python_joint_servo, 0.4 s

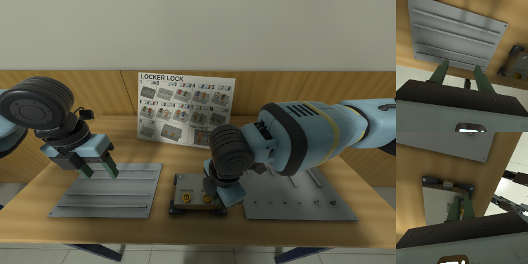R joints 130 24 -101 122 95 -79 163, 377 -58 50, 1 0 -100, -92 -40 0, 9. L joints 127 60 -85 125 101 -98 66, 411 261 126, 0 0 -100, 0 -100 0, 60. Torso joints 377. Base. Head 0 40. Camera 210 0 438, 77 0 -64, 0 -100 0
right.servo_j([2.277, 0.420, -1.766, 2.130, 1.659, -1.384, 2.848])
right.gripper.move(0.009)
left.servo_j([2.224, 1.048, -1.482, 2.177, 1.755, -1.704, 1.145])
left.gripper.move(0.060)
torso.move(0.377)
base.move(0.000, 0.000, 0.000)
head.move(0.001, 0.699)

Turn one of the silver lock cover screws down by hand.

right.servo_j([2.277, 0.420, -1.766, 2.130, 1.658, -1.384, 2.950])
right.gripper.move(0.000)
left.servo_j([2.226, 1.049, -1.481, 2.177, 1.756, -1.705, 1.145])
